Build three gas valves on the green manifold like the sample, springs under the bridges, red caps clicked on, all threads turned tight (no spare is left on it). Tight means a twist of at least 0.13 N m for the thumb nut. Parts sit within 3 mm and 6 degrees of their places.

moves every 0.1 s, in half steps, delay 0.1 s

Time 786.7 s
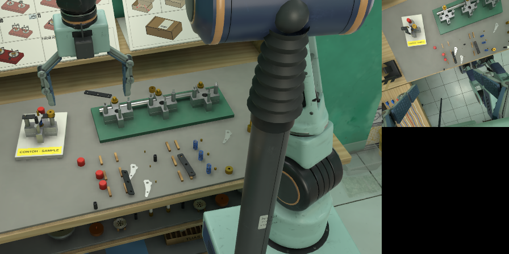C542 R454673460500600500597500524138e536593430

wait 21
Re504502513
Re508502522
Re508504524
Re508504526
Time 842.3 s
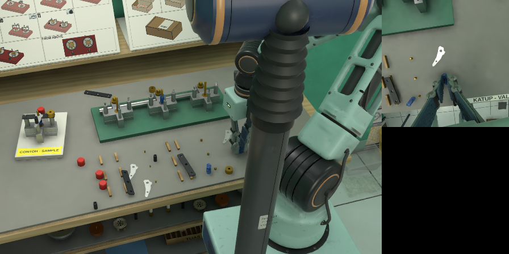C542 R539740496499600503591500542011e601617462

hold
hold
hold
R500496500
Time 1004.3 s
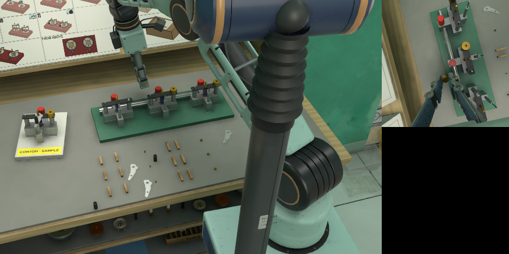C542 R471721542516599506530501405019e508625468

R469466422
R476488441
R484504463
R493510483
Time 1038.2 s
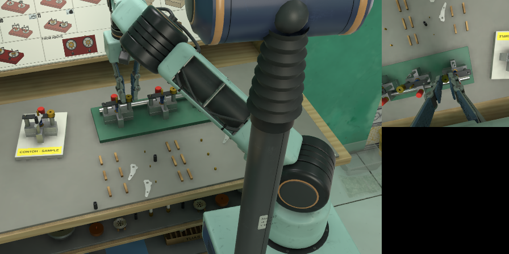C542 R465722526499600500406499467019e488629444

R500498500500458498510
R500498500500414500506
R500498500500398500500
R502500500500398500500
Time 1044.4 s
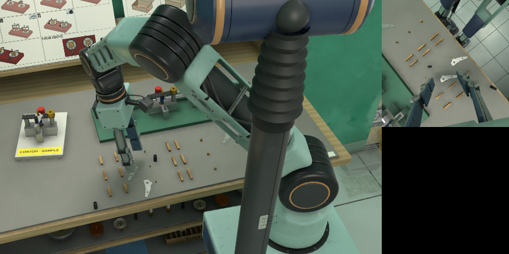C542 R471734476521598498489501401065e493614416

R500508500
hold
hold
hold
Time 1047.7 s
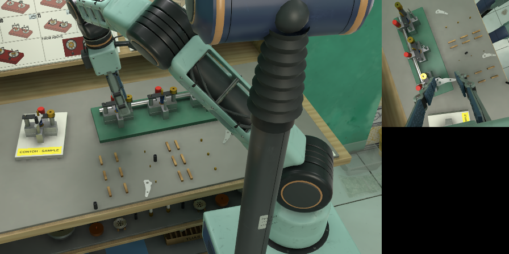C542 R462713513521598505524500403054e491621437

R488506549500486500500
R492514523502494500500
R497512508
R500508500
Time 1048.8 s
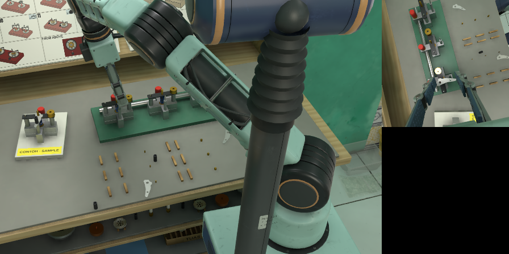C542 R460715520520598506530500405054e490625443

R498512498500498500500
R500512500
R500514500
R500518500
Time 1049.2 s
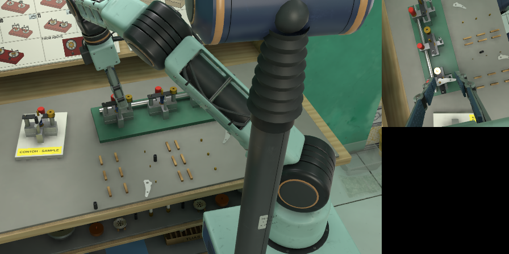C542 R460718520520598507531500405054e489626443

R500518500
R500514500
R500508500
hold
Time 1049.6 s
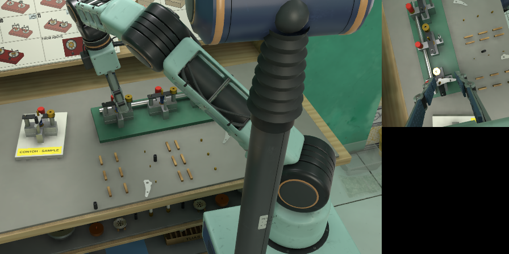C542 R460721520520598506531500405055e489627443

hold
R500502500500500500510
R500502500500500500507
hold
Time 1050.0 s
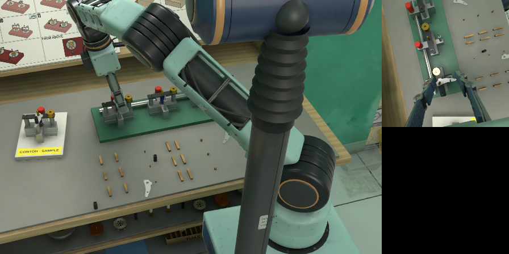C542 R460722520520598507531500405062e489627443

hold
R500486500
R500462498
R508450477499504506504
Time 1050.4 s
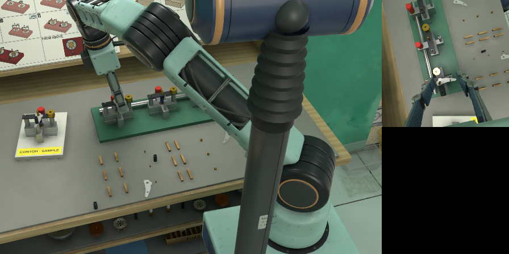C542 R460720520520598506531500405062e489627443

R520458441496508513500
R529476414495510517500e549426437
R533502402495512519500
R534524398495512519500
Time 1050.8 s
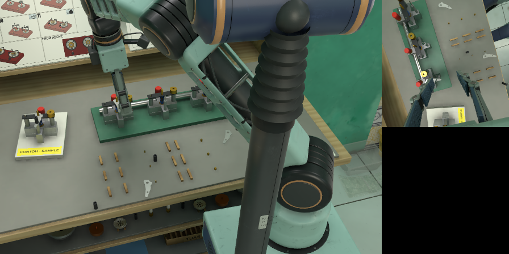C542 R465713503507600503524501403066e500610430

R535532402495512519500
R533538404495512517500
R533544404495512517500
R532548406495512519500
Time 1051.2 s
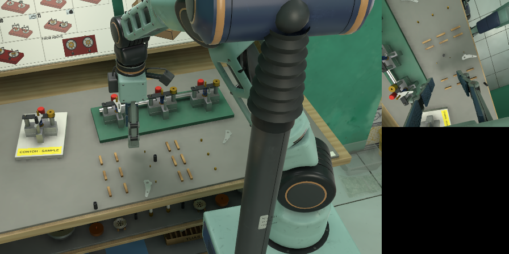C542 R472722481492600500515501401066e515599422

R532552410495512519500
R527552423495510515500
R520548445498506510500
R512536467499504506500
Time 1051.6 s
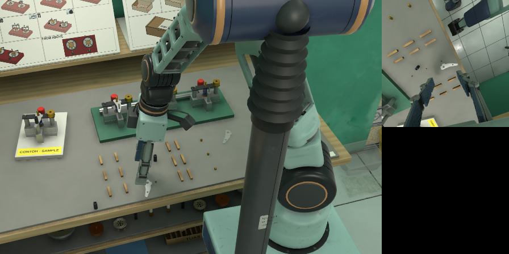C542 R478733465480598499508501400066e524595421

R506520487
R503508496
hold
hold
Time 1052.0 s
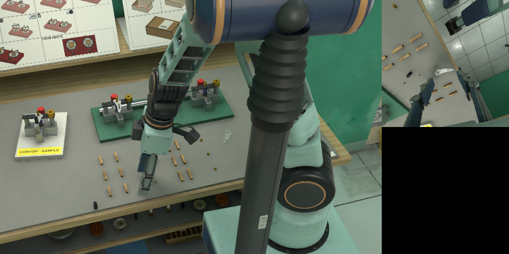C542 R479736463479598499507500400066e523596422

hold
R498510502
R496522499
R498524500
R500518500
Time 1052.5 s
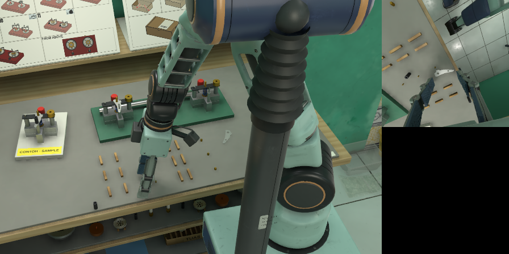C542 R478739463479598499507500400066e520597424

R500508500
hold
R500502500
R500502500500500500484
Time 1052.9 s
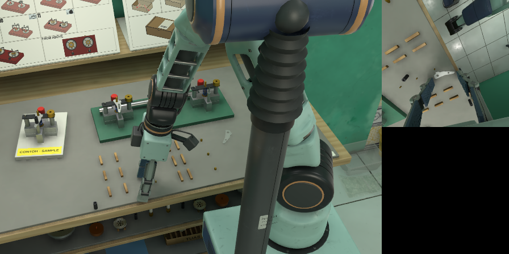C542 R478740463479598499507500400066e519598424

hold
hold
hold
R500500502
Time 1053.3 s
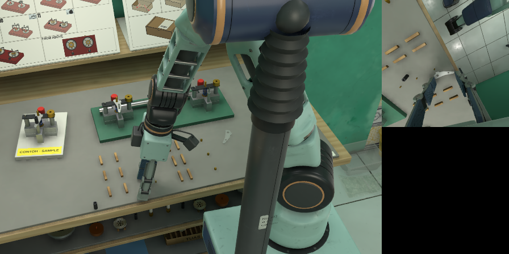C542 R478740463479598499507500400055e519598424

R503484507
R508462515500498500500
R520450540500496500500
R533448567500494500500
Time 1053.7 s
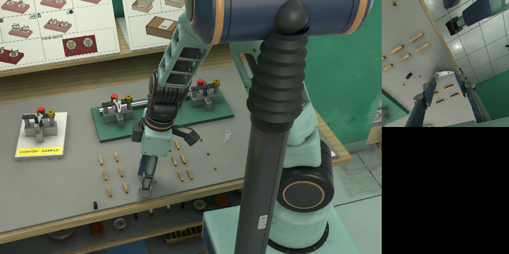C542 R479735465479598499508500400054e524595423

R541454582498492500500
R542460586500492500500
R544466589500492500500e496506526
R546470589500492500500
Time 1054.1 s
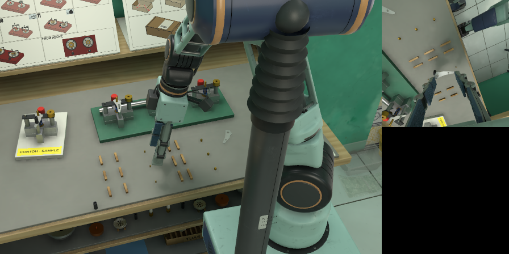C542 R489725483479598497514500401055e527595428

R546472589500492498500
R546474589502494498500
R543476591502494500500
R545478591500492500500
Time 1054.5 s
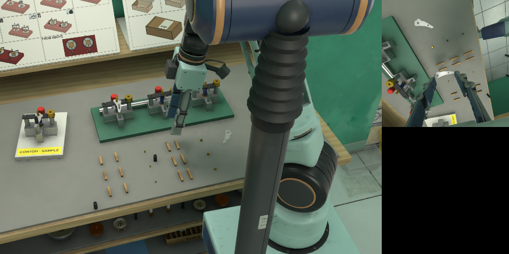C542 R499718503480598496519500402055e525598438

R545480591500492500500
R545482591502492500500
R547486593502492500500
R544490587502492500500
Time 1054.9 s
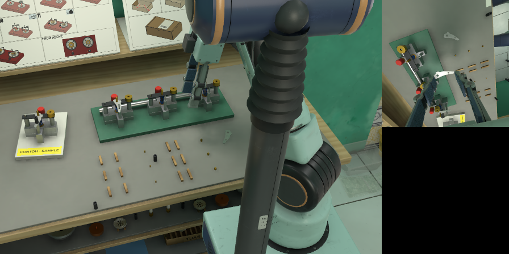C542 R508714521480598494525500403055e523603448

R537500571502494500500
R528508551502496500500
R514512527
R503512509
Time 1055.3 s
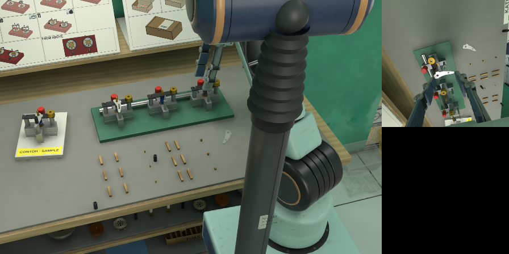C542 R517714537480598494530500405054e523611462

R498508502
hold
R500502500
hold
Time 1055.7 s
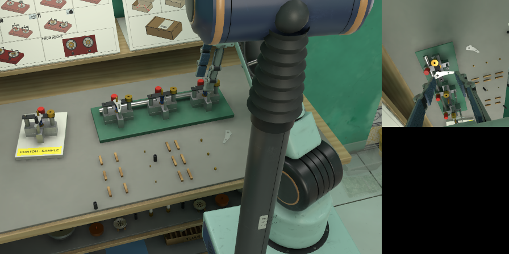C542 R516716538480598494530500405054e523611462

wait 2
R500504498
R500506498
R500510500
R500512500e489508504
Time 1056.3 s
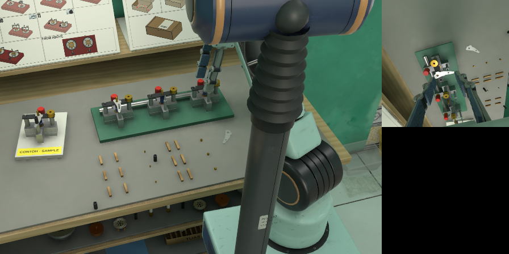C542 R516717537480598494530500405054e523611462

R500516500e489510506
R498518500e495508507
R500516500
R500514498
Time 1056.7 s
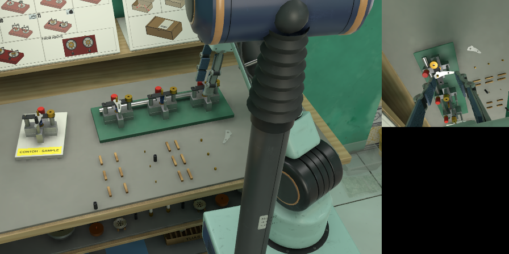C542 R516720537480598494530500405054e521613464

R500508500
hold
R500502500
hold
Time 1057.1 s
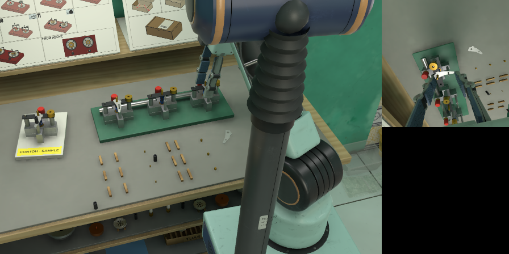C542 R516722537480598494530500405055e521613464

R500502500500500500510
R500502500498500500507
hold
hold
R500496500
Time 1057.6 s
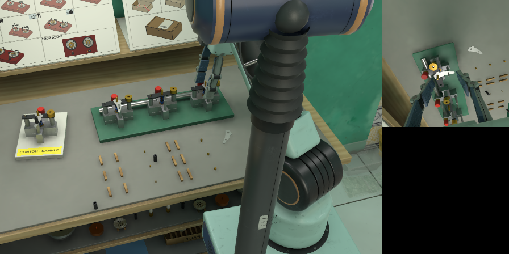C542 R516722537480598493530500405065e521614464

R500482498
R503464494500502500500
R510444479500512500500
R519442463500524500503
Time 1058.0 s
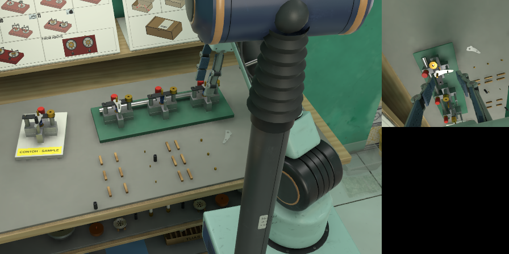C542 R517718537480598494529500404062e522612463

R528476442500534500500
R534518429500542500500
R532548430500542500500
R531562436500538498500
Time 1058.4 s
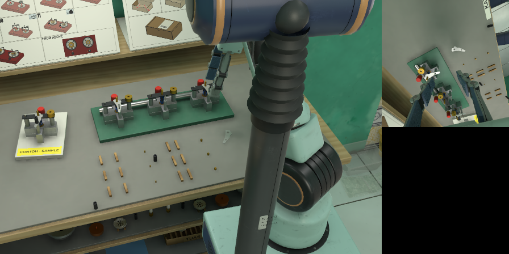C542 R522713525479598499505500400065e527602450

R527572446498532498500
R522572455498526500500
R516566468498520500500e485512516
R509550481500512500500
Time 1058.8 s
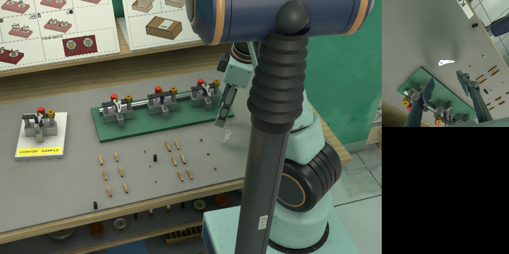C542 R529730512479598505478500403065e527601448

R503530492
R502514498
hold
hold
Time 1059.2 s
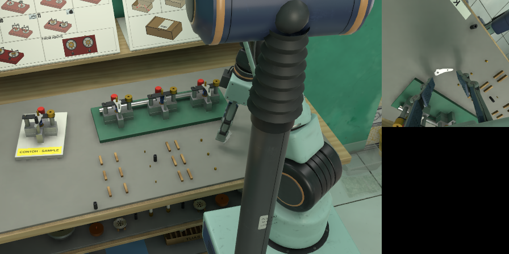C542 R529736510479598505474500403065e526602450

hold
R500510502
R498522502
R500524500
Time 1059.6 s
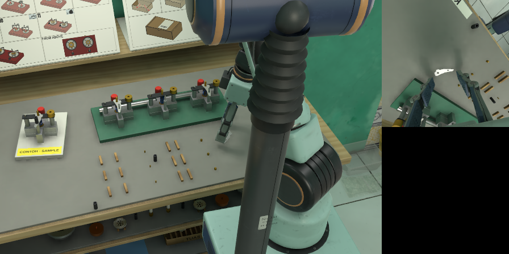C542 R529738511480598505474500403065e525604452

R500518500
R500508500
hold
hold
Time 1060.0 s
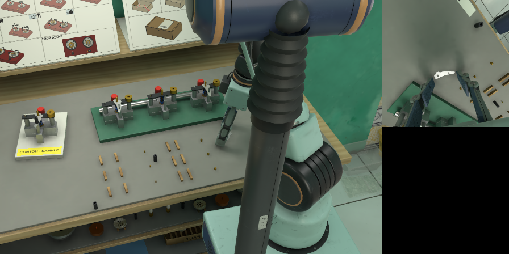C542 R529740511480598506474500403065e525605453

R500502500500500500485
hold
hold
hold
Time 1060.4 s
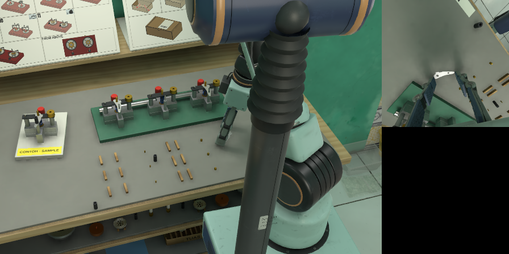C542 R529740510480598506474500403055e525604453

R498500502
R493484503500498500500
R485464508500494500500
R461446516500486500500
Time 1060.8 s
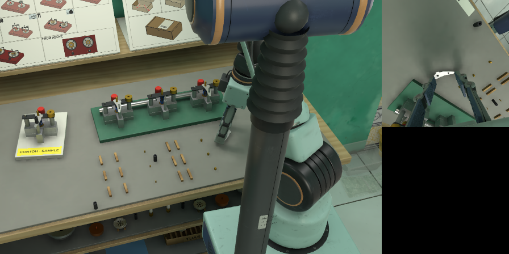C542 R528736511479598505477500403055e525603450

R439440526498476500500
R426442532498472500500
R419448533500470500500
R415450534502468500500
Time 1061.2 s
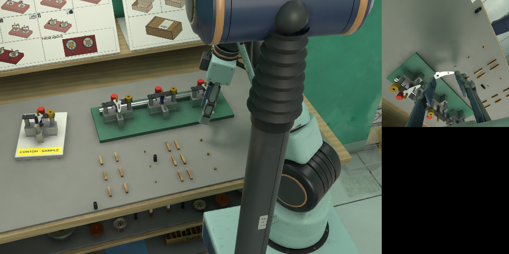C542 R512723518480598500496500400055e522603447

R413454534500466502500
R415460534500468502500
R419466535500468502500e466526521
R430482529502474502500
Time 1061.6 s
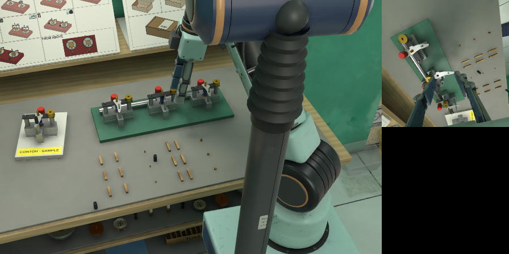C542 R494714525480598495522499402055e516607450

R448500522502482502500
R476508512502490502500
R493510503
R500508500
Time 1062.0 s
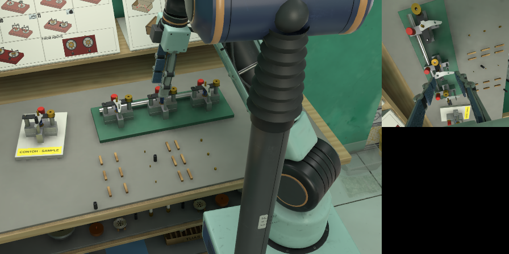C542 R487715528480598494531500405055e512611453

hold
R500502500
hold
hold
R500504500
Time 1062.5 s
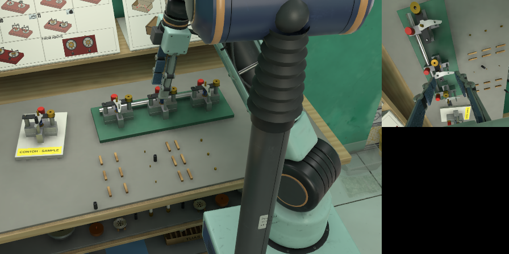C542 R487716528480598494530500405055e512611453

R500508500
R500512500
R500512498
R500516498
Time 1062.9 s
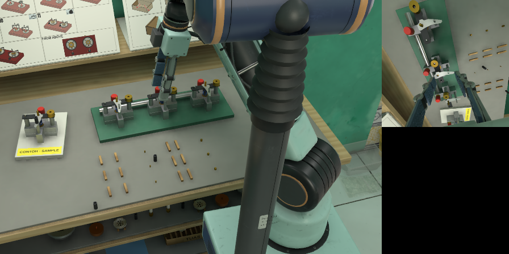C542 R487718528480598494530500405055e512611454

R500518500
R500518500
R500514500
R502508500
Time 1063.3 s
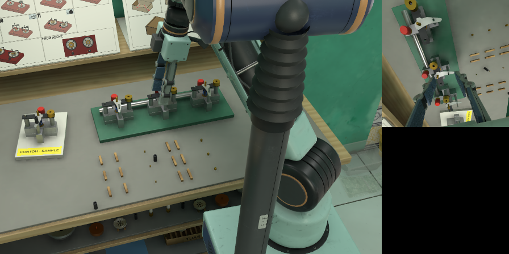C542 R487721528480598494530500405055e511613455

hold
hold
hold
R500500500500500500510
R500500500500500500507
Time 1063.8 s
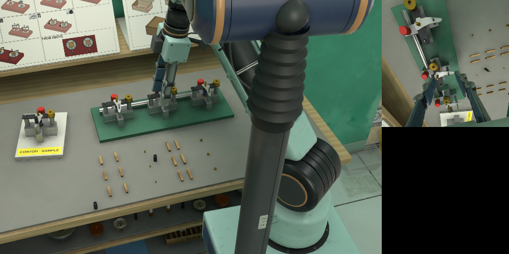C542 R487722528480598494530500405055e511613455

hold
hold
R500486500
R500460500
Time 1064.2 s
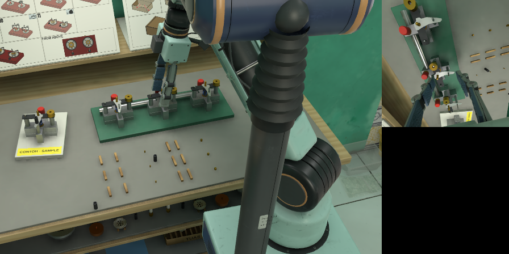C542 R487721528480598494530500405062e511612455

R491448482500490500460
R475458447498470500460
R461480418498454500464
R455500405500446500500
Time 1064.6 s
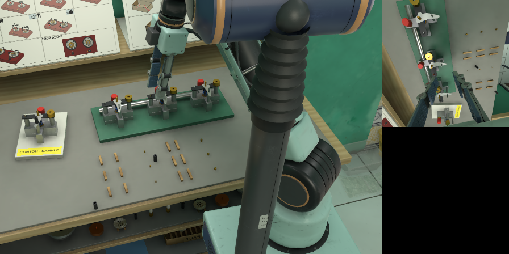C542 R482712518481598490548500412031e514607448

R454512401500444502500
R454518399498442502500
R454522401498442500500
R456524403498444500500
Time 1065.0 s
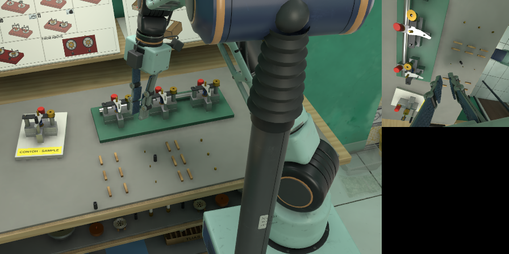C542 R472716496487598483581500441020e515604440

R456524401498444502500e485500471
R457524405498446502500
R455526405498446500500
R456530403498446500500
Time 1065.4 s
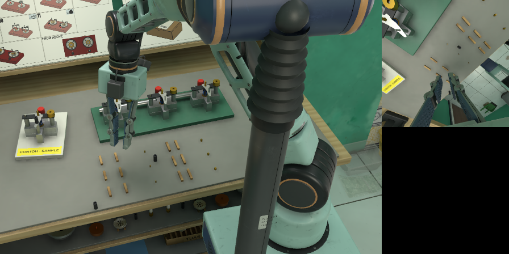C542 R462721475496597478598500481020e511604434

R458532404498446500500
R457534405498446500500
R461536418498452502500
R472534438498464502500
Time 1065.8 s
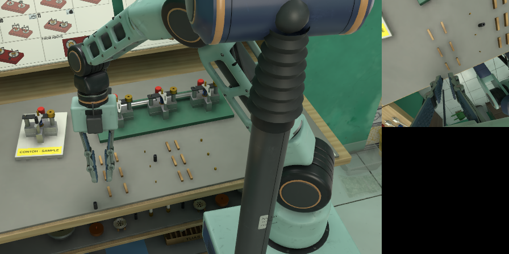C542 R453729455505597477598500520020e505607429

R484526463498478500500
R492516485
hold
hold
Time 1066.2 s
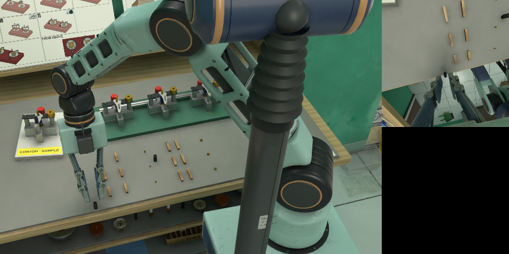C542 R450733449508597477595499530020e501609429

R500500502
hold
hold
R500516500
R500532500
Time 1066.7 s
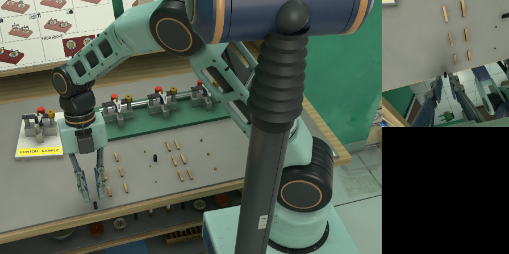C542 R450733450507597477596500530020e501610429

R500530500
R500520502
hold
R500502500
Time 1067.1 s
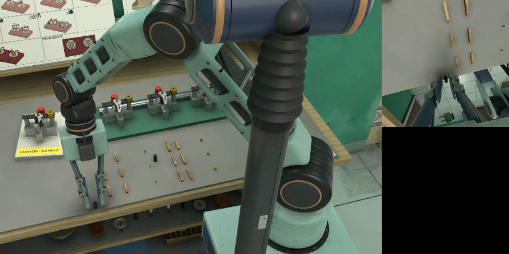C542 R450739450508597477596500530020e498612430

R500500498500500500487
hold
R500500500
hold
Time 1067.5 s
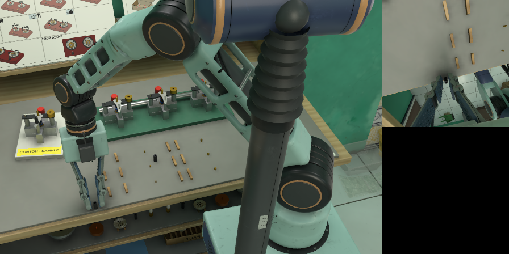C542 R450739450508597477596500530009e498612430

hold
hold
R500496500
R501480504500500500497
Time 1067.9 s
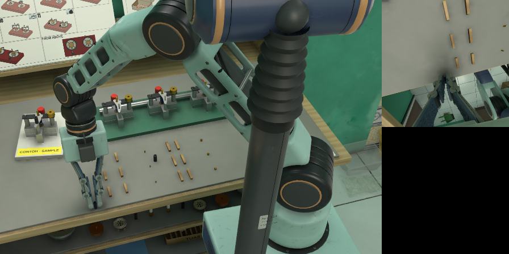C542 R450739450508597477596500530007e499612430

R502462514
R505452543
R510452573e513494518
R511454589e508502526
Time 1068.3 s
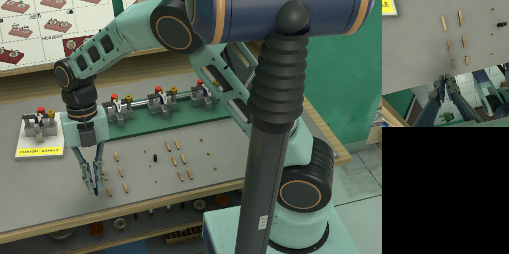C542 R452730459507597477596500530005e502609432

R511458593500498500500e504508533
R511464593e501512539
R512466597500500500500e499514542
R512470597e495520544
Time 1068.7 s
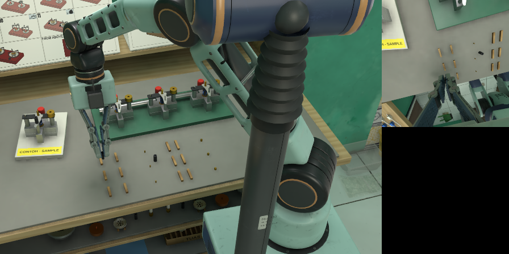C542 R454722477507597477595500530005e503611438

R512472597
R511474593
R512474597
R512478595
